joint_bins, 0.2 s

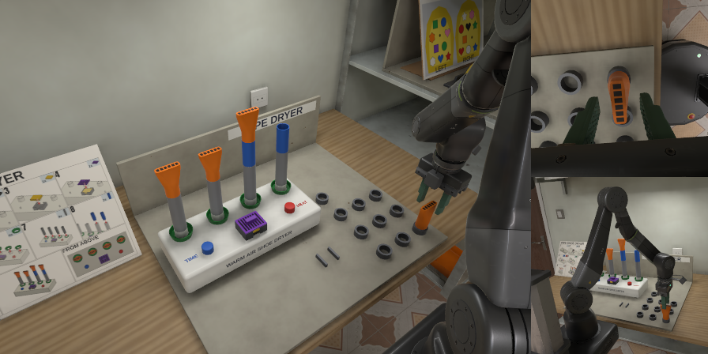R joints 38 37 102 0 42 -128, 351 -306 115, 0 1 -100, -100 0 0, 44. Torso joints 506. Base. Camera 44 415 743, 64 -43 -63, -56 -83 0

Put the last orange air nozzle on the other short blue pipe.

128 134 129 128 120 128 102 128 128 128 128
